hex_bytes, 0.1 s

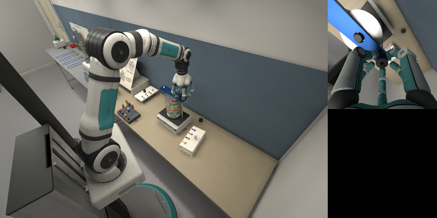R 58 588 725, 0 100 0, 63 0 -77, 41, tips 0 -28 147, 27 -9 147, 17 23 146, -17 23 147, -27 -9 146. Base. Camera 1696, -6 69 72, 100 9 0

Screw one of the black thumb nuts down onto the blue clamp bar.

7F57FA8017ED7FD59ABEB800800800800800800800800800800800800800800800800800800
